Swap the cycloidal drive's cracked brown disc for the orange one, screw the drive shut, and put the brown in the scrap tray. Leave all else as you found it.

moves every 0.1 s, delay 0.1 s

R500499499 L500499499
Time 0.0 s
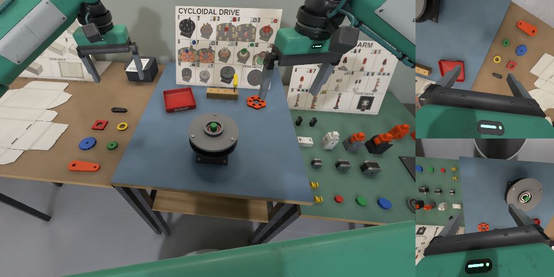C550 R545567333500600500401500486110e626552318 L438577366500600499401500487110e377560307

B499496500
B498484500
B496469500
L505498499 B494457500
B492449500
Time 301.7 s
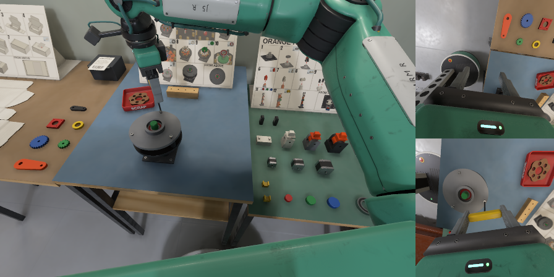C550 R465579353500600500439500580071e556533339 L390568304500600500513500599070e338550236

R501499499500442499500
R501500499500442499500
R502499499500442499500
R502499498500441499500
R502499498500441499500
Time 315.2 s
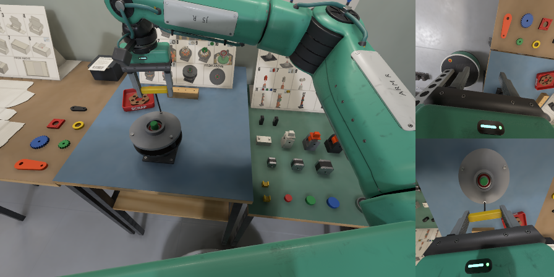C550 R465581353500600500402500518071e556539341 L390568304500600500513500599070e338551236

R501501500500560500500
R501501500501559501500
R502501500501559501500e501491498
R502501500501559501500
R502501500500559500500
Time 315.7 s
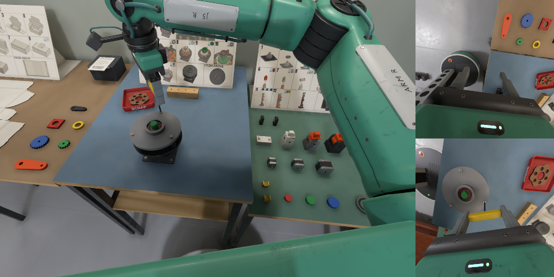C550 R465581353500600499462500592071e556536340 L390568304500600500513500599070e338551236

R502501500500559500500
R502501500500559500500
R502501500501559500500e499489497
R502501500501559500500
R502501500500559500500
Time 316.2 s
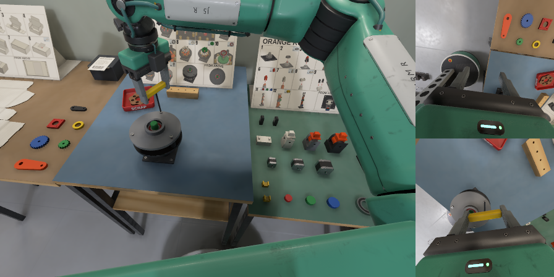C550 R465581353499600499566501575071e557531339 L390568304500600500513500599070e338551236

R502501499500559500500
R502501499501559500500
R502501498501558500500e498485494
R502501498500559501500
R501501498500558500500
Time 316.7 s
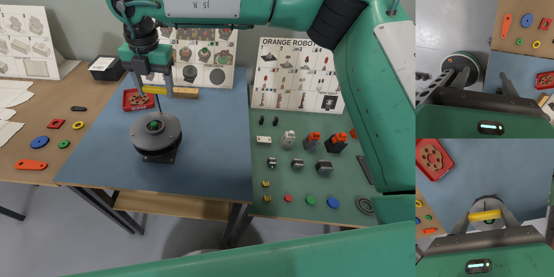C550 R465581353499600500596501473071e557524336 L390568304500600500513500599070e338551236

R501501498500559500500
R501501498500554500500
R502501498500534501500
R502501499500512500500
hold
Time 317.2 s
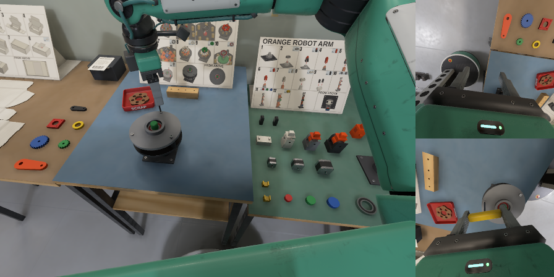C550 R465581353500600501534501406071e556517334 L390568304500600500513500599070e338551236

hold
R501497499500496500500
R501493499500489500500
R501493499500470500500
R501497500500451499500
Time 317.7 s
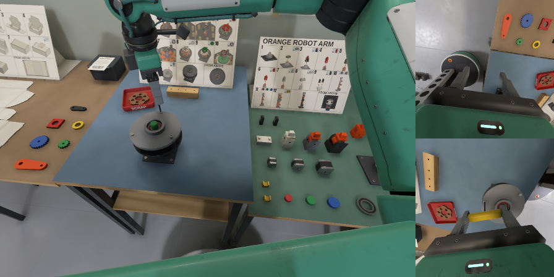C550 R465580353500600500539500408071e556517333 L390568304500600500513500599070e338550236

R502500500500443499500
R501499500500442499500
R500499500500442499500
R500499499500442499500
R501499499500442500500
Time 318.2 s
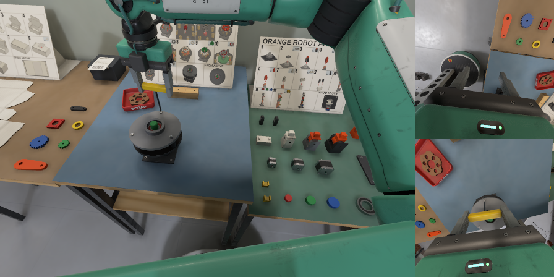C550 R465580353500600500599500487071e556525337 L390568304500600500513500599070e338550236

R501499499500442500500
R501499499500442499500e498510503
R501500499500442499500
R500499499500441500500
R501500499500441499500
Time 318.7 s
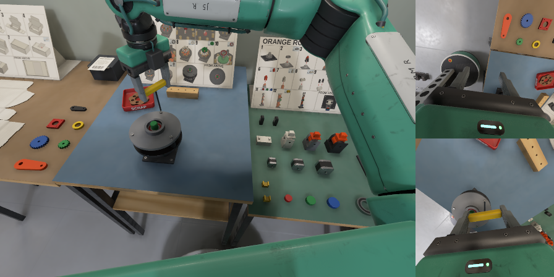C550 R465580353500600500555500584071e556531339 L390568304500600500513500599070e338551236

R501499498500442499500
R501499498500442499500
R501499498500442499500
R501499499500442499500
R501499499499442499500
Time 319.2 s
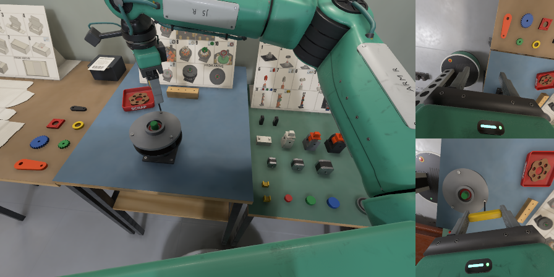C550 R465580353500600500449500586071e556536340 L390568304500600500513500599070e338551236

R501500498499441499500
R501499498500441500500
R502499499500442500500
R502500499500442499500
R501499499500441499500
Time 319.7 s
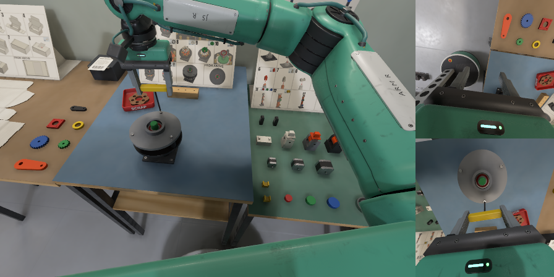C550 R465580353500600500400500491071e555541341 L390568304500600500513500599070e338551236

R501499499500442499500
R502501499500446499500
R502504499500466500500
R501505500
R501503499500504500500
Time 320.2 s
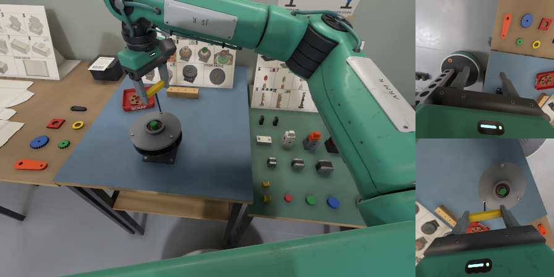C550 R465581353500600500450500413071e555544341 L390568304500600500513500599070e338551236

R501503499500514500500e498499500
R501503499500533500500
R501503499500550501500
R501502499500557501500
R501501499500559501500
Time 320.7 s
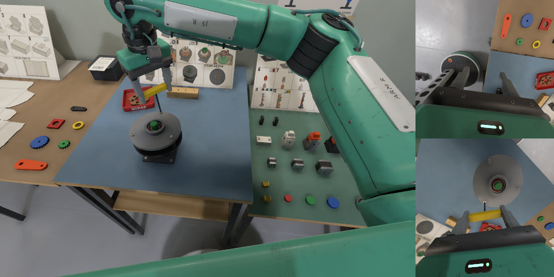C550 R465581353500600500417501444071e555543341 L390568304500600500513500599070e338551236

R501501500500559501500e498494499
R501501500500559501500
R501501500500559500500
R501501500500560500500
R501501500501560501500
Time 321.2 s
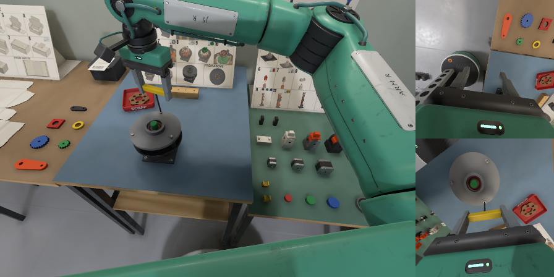C550 R465581353500600499413501549071e555540341 L390568304500600500513500599070e338551236

R502501500501559501500e501491498
R502501500500559501500
R502501500500559500500
R502501500501559500500
R502501500501559500500
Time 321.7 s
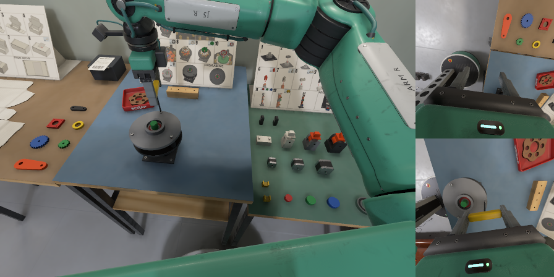C550 R465581353499600499506501600071e556535340 L390568304500600500513500599070e338550236

R502501500500559500500
R502501500500559500500
R502501499501559500500e498489497
R502501499501559500500
R502501499500559500500
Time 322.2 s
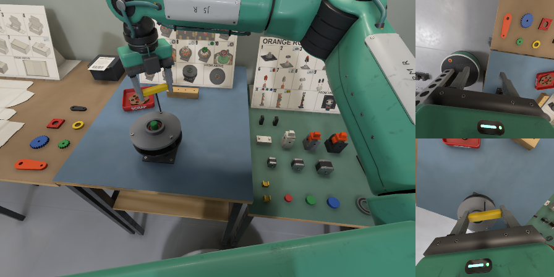C550 R465581353499600500592501539071e557530339 L390568304500600500513500599070e338551236

R502501499500559501500e498488496
R502501499500559500500
R501501498500559500500
R501501498500559500500
R501501498501555501500
